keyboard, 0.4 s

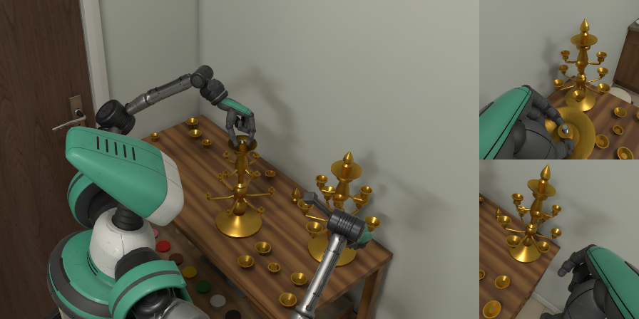R 268 1027 1013, -19 97 17, 65 -1 76, 38, tips 15 11 125, 15 83 125, 6 44 74, -10 40 66, -21 39 60. L 44 1020 1419, 9 86 -51, -99 0 -17, 10, tips 17 -29 125, 17 -63 125, 7 -45 63, -10 -43 56, -22 -42 51. Base. Camera 1336, 2 61 79, 100 -4 0

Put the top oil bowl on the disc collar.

R> x1 L> r1 z7 thumb -2 6 0 index 0 -5 0 middle 0 1 6 ring 0 2 4 little 0 1 3
